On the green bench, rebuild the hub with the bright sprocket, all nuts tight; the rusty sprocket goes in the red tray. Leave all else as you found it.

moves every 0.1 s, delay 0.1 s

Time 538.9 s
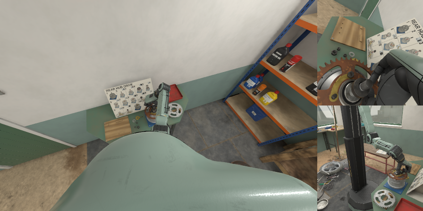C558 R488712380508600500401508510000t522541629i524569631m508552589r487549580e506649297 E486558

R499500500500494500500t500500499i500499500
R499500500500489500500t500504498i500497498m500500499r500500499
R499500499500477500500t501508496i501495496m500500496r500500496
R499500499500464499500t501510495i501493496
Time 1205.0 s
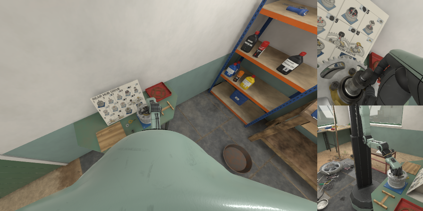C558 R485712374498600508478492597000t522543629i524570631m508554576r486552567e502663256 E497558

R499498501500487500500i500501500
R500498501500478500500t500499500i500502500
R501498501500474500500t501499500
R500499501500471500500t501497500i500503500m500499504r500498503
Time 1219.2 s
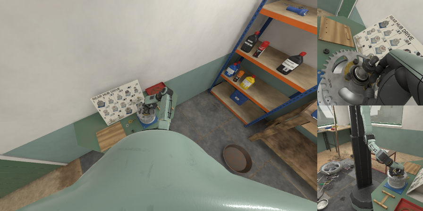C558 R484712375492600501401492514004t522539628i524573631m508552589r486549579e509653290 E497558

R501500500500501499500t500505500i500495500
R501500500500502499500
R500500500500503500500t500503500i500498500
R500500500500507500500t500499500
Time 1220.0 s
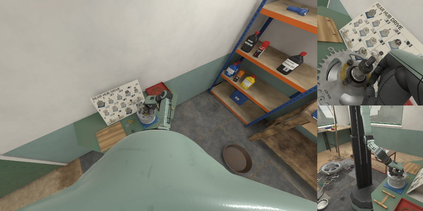C558 R484712375494600503414493551000t522543628i524570631m508552586r487549576e507658276 E497558

R501500498501535500500t501508497m500500496r500500497
R501501498501533500500m500500496r500500497
R500501499501530500500t501508496m500500496r500501497
R500500499500527500500m500500496r500501497
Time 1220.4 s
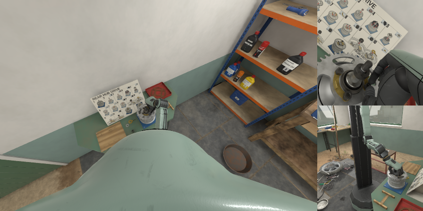C558 R485712375496600507449492586000t522543628i525570631m508552581r487549572e504662262 E497558

R499500499500526500500
R499500500501522499500m500501497r500501497
R499500500501512500500
hold
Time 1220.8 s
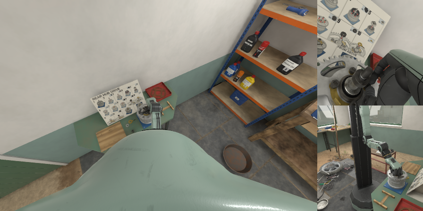C558 R485712374498600508478492597000t522543628i525570631m508553577r486550569e502663256 E497558

Rm500501499r500501499
hold
Rt501505498i501494497
R499499500t500501499i500499499m500499500r500499500
R499498500500497499500t500499500i500501500m500499501
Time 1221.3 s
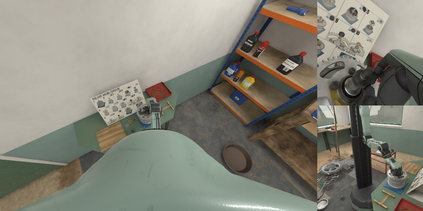C558 R485712374498600508478492597000t522543628i525570631m508554576r486551568e502663256 E497558

R499497501499487499500
R499497501500477500500t500499500i500502500
R500499501500473501500t500498500i500503500m500500502r500500502
R501500501500471500500t500497500i499503500m500499507r500499506
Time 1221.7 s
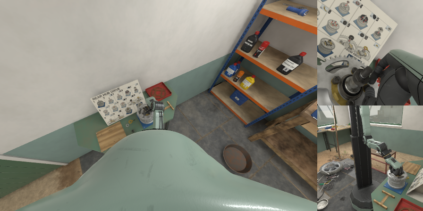C558 R484711375497600507451492587002t522541628i525572631m508553577r486550568e503662261 E497558

R501500501500469500500m500500507r500499506
R500500501499468500500m500500507r500499507
R499501502499467500500m500500503r500499506
R499503501499463500500m500500503
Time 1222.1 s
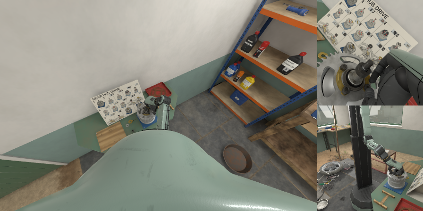C558 R484711375494600505416492553005t522539628i524574631m508552586r487549577e506659275 E497558

R499503501499460500500m500500503
R500502501499471501500r500500501
R500500500499487501500m500500502
R500500499
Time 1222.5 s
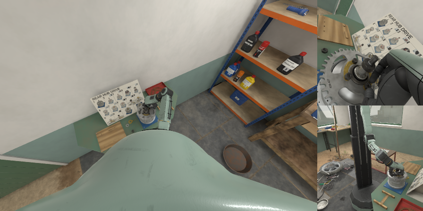C558 R484712375492600502401492514005t522539628i524574631m508552589r487548579e509653289 E497558

hold
R499500499
hold
Rt500502501i500497500
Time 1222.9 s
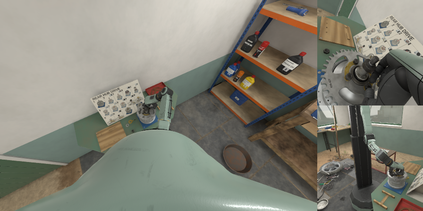C558 R483712375492600502401492514005t522539628i524574631m508552589r487548579e509653290 E497558

R501500500500501500500t500504501i501495500
R501500500500502500500t500504500i501495500
Rt500504500i501494500
R500500500500503499500i500500499
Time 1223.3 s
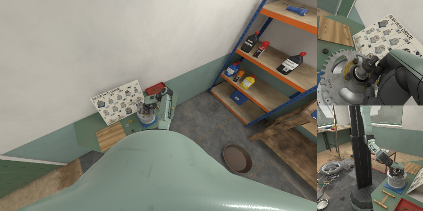C558 R484712375492600502402492516000t522543629i524570632m508552589r487548579e509653290 E497558

R500500500500508500500t500499499i500498498
R502501499500515500500t501502497i501495497m500500499r500500499
R502501499500526500500t501503498m500500497r500500497
R502500499500536500500i501494498m500500496r500500496
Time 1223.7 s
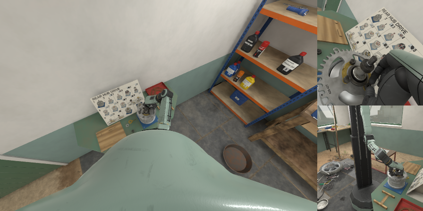C558 R484712375493600503408492539000t522543628i525570631m508552588r487548578e508657281 E497558

R502500498500537500500t501504498m500500496
R501501498501534500500t501505498i501493497m500500496r500500497
R501501499501532500500i501493496m500500496r500500497
R501501499500530500500t500506497i501493496m500500496r500500497
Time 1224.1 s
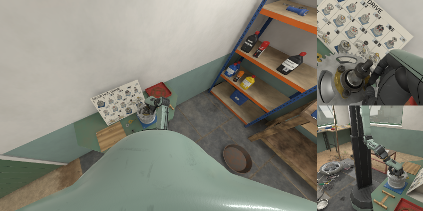C558 R485712375495600506441492580000t523542628i524569631m508552583r487549574e504662265 E497558

R500501499500527499500t500507497i501492496m500500496r500501497
R499501499501526499500t501508497r500501497
R499500499501522500500t501508496i502491495m500501497r500501497
R499500500501511500500
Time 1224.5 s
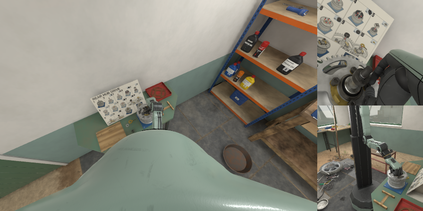C558 R485712374498600508476492597000t522542628i524569631m508553578r487550570e502663257 E497558

Rm500501498r500501498
R499500500500500500500
hold
Rt501505498i501495497r500501500
R499499500t500501500i500499500r500500501
R499498500500496500500t500499500i500501500
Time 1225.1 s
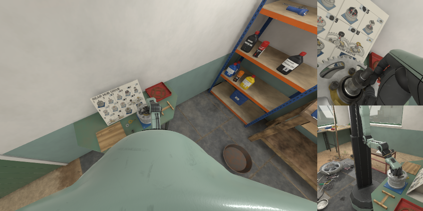C558 R485712374498600508478492597000t522542628i525569631m508554576r486551568e502663256 E497558

R498498500500485500500r500499500
R499498501500476499500t500498500i500502500
R501498502500473500500t500498500
R501499502499471500500t500497500i499504500m500499506r500499505
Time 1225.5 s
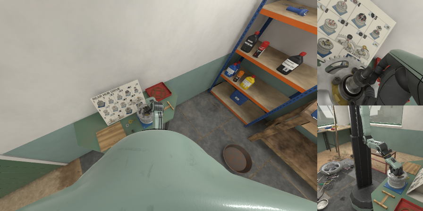C558 R484711375497600507454492588002t522541629i525571631m508554576r487550568e504662261 E497558

R501500501499469500500t500499500i499503499m500498509r500499506
R500500501500468501500m500498509r500498507
R499501501500466501500m500500507r500499506
R499503501499463500500m500500503r500500505
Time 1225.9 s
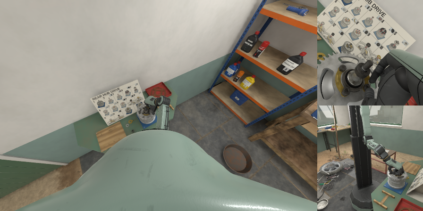C558 R484711375494600506419492558004t522539629i524574631m508551586r487548576e507659275 E497558

R499503501499461500500m500501502
R500502501499472500500m500501502
R500500500499488500500
hold
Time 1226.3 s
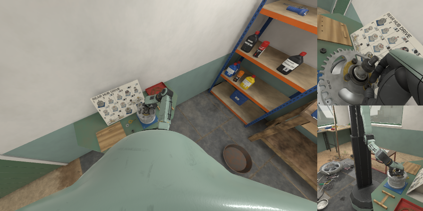C558 R484712375492600502401492515005t522539629i524574631m508552589r487549579e509653289 E497558

R499499499
hold
Rt500504500i500496500
R501501500500501500500i501495500
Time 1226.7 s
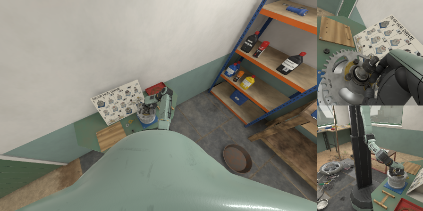C558 R484712375492600502401492514005t522539629i524574631m508553590r487549579e509653290 E497558

R501500500500502500500t500504500i501495500
R500500499500502500500t500503500i501495500
R500500499500506500500t500499500i500499500
R501500499500512500500t501502498i501496497m500500498r500500499
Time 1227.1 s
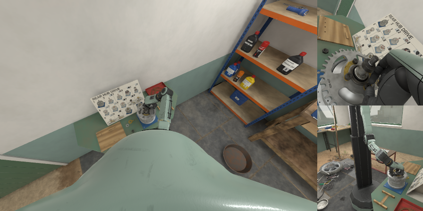C558 R484712375492600502402492517000t522543629i525570632m508553590r487549579e508654288 E497558

R501501499500522500500t501504497i501495497m500499496r500500496
R502501499500533500500t501505498i501493497
R502500498500537500500t501506498m500500496r500500496
R502500498500535500500i501492496m500500496r500500497
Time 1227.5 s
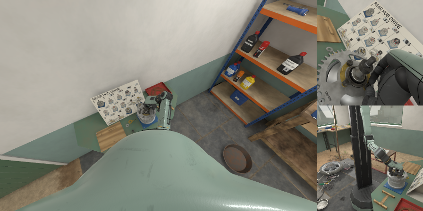C558 R484712375493600504416492554000t522543628i525570631m508552586r487549576e506660273 E497558

R501501499501533500500t500507497m500500496r500500497
R501501499501531499500t501507496i502491495m500500496r500501497
R501501499501528499500
R501501499500526500500t501509496i502490495m500500496r500501497
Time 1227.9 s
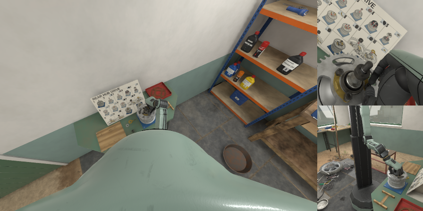C558 R485712375497600507451493587000t522543629i525570631m508552581r487549572e503663260 E497558

R500500499500525500500
R499500500501516500500m500501497r500501497
hold
hold
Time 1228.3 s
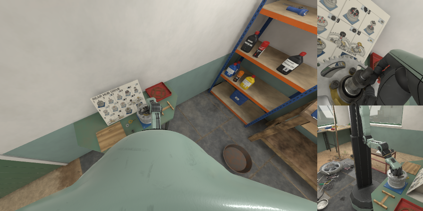C558 R485712374498600508478492597000t523543629i525569631m508553577r487550568e502663256 E497558

Rt501508496i501492495m500501499r500501499
Ri501491495
Rt500505498i500495497
R499499500t500501500i500499500m500499501r500499501
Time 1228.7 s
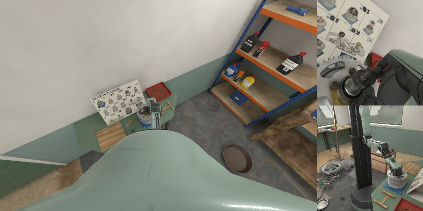C558 R485712374498600508478492597000t522542629i524569631m508554576r486552567e502663256 E497558

R500498500499495500500t501500500i501501500
R500498501499485500500t501499500
R500498501500477500500t500498500i500502500
R500498501501473500500t500498500
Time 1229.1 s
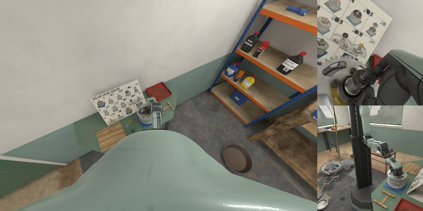C558 R485711374497600507463493593001t523542629i525570631m508553577r487551568e503663259 E497558

R500499502500470500500t499497500i499504500m500500504r500499504
R500500501499469500500m500500507r500499506
R500500501499468500500t500499500i500502499m500500507r500498507
R499502501499465500500i500500499m500500507r500499506
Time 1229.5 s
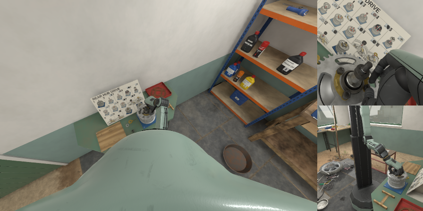C558 R484711375495600506426492567005t522539629i524574631m508553582r487549573e506660271 E497558

R499503501499462501500m500500506r500499505
R499503501499462501500
R500501501499474500500r500500502
R500500500499490500500
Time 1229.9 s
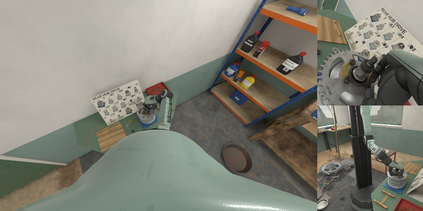C558 R484712375492600502402492519005t522539629i524574631m508553589r487548579e508653289 E497558

hold
R499500499500500500500
hold
Rt500501500i500499500
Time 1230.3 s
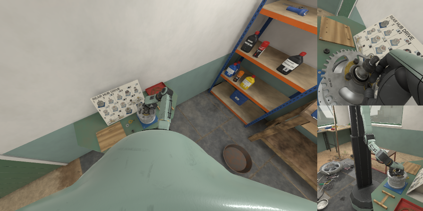C558 R484712375492600502401492514005t522539629i524574631m508553589r487548580e509653290 E497558

Rt500505500i500495500
R500500500500501500500
R500500499500502500500t500504500i501495500
R500500499500503500500t500499499i500499499
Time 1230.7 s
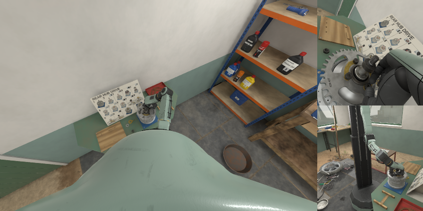C558 R484712375492600502401492515000t522542629i524570631m508553589r487548580e508653289 E497558

R501500499500506500500t501502498i501496498m500500499r500500499
R501500500500512500500m500500497r500500497
R501500500500523500500t500504498i501495498m500500496r500500496
R502500499500534500500i501495498m500500496r500500496
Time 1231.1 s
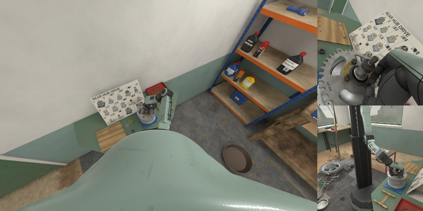C558 R484712375493600502405492530000t523542628i525569631m508553587r487548578e508656282 E497558

R502500498500537500500t500505498i501494498m500500496r500500497
R502500498501535500500t501506498i501494497m500500496r500501497
R501501498501533499500t501506497i501492496m500500496r500501497
R501501498500530499500t501507497m500500497r500501497
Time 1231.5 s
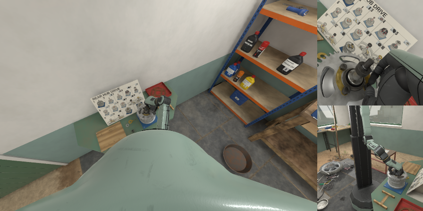C558 R485712375495600506434492575000t522543628i525570631m508553582r487549573e504662265 E497558

R500501499500527500500t501508497i501491495m500500497r500501497
R500501499501526500500t501508496i502490495m500501497
R500501499501524500500t501509496r500501498
R499501500500515500500
